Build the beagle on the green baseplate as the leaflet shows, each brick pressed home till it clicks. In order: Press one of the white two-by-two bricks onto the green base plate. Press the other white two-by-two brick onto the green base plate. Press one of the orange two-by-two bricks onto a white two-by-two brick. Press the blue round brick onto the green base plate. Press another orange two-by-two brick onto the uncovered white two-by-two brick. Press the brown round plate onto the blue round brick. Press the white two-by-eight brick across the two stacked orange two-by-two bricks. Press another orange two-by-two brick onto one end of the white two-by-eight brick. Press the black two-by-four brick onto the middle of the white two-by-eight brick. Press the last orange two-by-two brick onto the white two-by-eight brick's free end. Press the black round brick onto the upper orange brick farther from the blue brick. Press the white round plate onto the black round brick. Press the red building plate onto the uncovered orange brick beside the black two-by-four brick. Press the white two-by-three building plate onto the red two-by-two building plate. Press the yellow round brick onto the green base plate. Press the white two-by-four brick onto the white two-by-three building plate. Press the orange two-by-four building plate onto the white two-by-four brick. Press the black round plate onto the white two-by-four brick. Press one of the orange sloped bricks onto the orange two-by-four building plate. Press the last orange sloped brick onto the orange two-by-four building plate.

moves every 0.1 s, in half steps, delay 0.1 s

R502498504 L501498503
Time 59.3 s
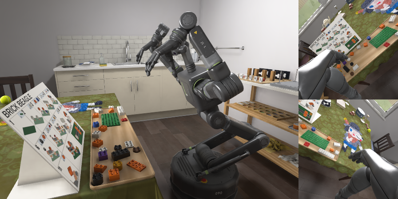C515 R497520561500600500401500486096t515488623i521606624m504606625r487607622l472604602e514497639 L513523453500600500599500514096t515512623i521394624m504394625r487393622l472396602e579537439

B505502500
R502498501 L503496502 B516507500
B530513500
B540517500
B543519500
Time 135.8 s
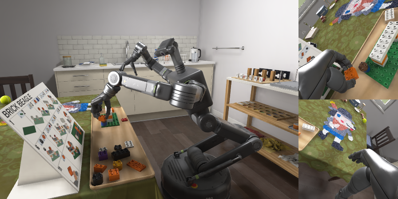C515 R460546609500600500401500486096t515488623i521606624m504606625r487607622l472604602e504533681 L440577472500600500598500479026t515475624i524434626m506434625r490460559l479460554e533543431

L494460591498472499500l500499498e451452540
L493474596499470502500
L495482599499468502500r499499499
L494492601500468500500
L492498597500468500500e436464570
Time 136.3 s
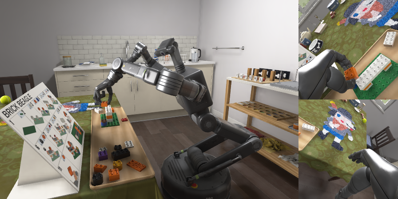C515 R459546609500600500401500486096t515488623i521606624m504606625r487607622l472604602e504532681 L438568495500600499600500505026t515475624i524434626m507434625r490459557l479459551e520531442

L493508584502472501500r500498499l500499500e445470567
L496518569502478501500
L500526545500486500500
L501528520
L502520504502498501500
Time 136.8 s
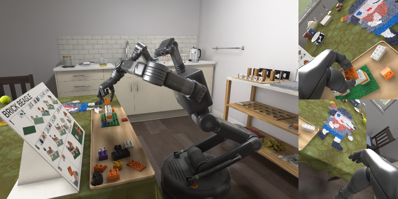C515 R459546609500600500401500486096t515488623i521606624m504606625r487607622l472604602e505532681 L437571516500600499596500527026t515475624i524434626m507434625r490457556l478458551e507525457

hold
hold
hold
hold
L502500501500498500500
L502502501502494501500
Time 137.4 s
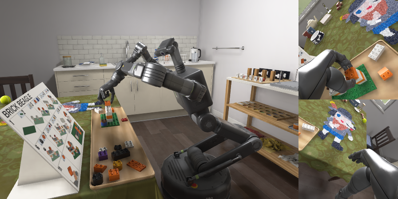C515 R459546609500600500401500486096t515488623i521606624m504606625r487607622l472604602e505532681 L437574517500600500596500528026t515475624i524434626m507434625r490457556l478458551e506526457

L501504498
L499504497
L502502497
L507500497t503480495
L507500500
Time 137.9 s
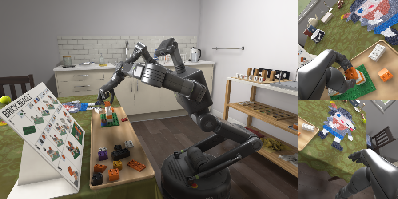C515 R459546609500600500401500486096t515488623i521606624m504606625r487607622l472604602e505532681 L436575517499600501595500530026t515475624i524434626m507434625r490457556l478458551e506527458

L503500502
L501500503
L499500502
L500504500
L501506498
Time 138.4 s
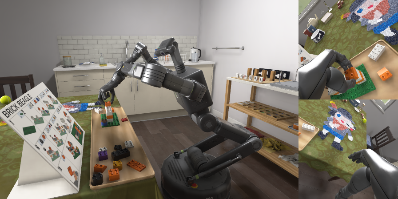C515 R459547609500600500401500486096t515488623i521606624m504606625r487607622l472604602e505532681 L437575517499600501595500530026t516476624i524435625m507434625r490457556l478458551e505527458

L502506497
hold
hold
L501512498t504469489i498516495m499513495
L501518498t505462484i497520493m499517493
L502524497t505461483
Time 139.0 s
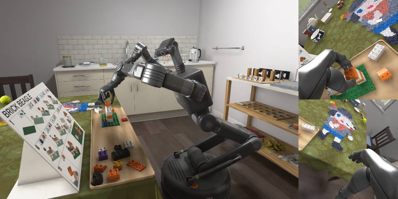C515 R460547609500600500401500486096t515488623i521606624m504606625r487607622l472604602e505532681 L437576517499600501595501530026t516476624i524435625m507434625r490457556l478458551e505527458

L502524497t505461483i497521492m499518493
L501526498499500497500
Lt504461484i497520493
hold
hold
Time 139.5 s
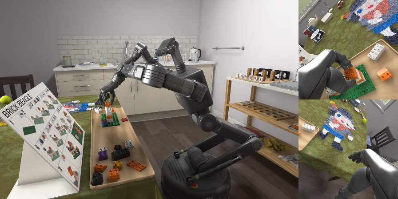C515 R460547609500600500401500486096t515488623i521606624m504606625r487607622l472604602e504532681 L437577517498600501595501530025t516475624i524436625m507435624r490457556l478458551e505528457

L502512497t503469490i498515495m499514495
L502500497t501489498i499505499m500505499e502490504
L504498498t500501500i500499500m500499500e502490504
L504496498t500501500
L504476498t500501500i500498500m500498500
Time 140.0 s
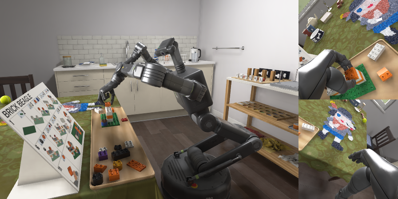C515 R459547609500600500401500486096t515488623i521606624m504606625r487607622l472604602e504533681 L436576517500600501595500530028t515477624i524435625m507434625r490457556l478458551e505527458

L504452493500502500500t500501500i500498500m500498500
L516444465500512500500t500504499i500493500m500494500r500501501l500501501
L526454431500524500500t500506500i500490500m500491500r500501502l500500503
L530468405502532501500t500505500r500502506l500501504e574522419
L533484397500536500500t500502500r500501504l501503504e577534421
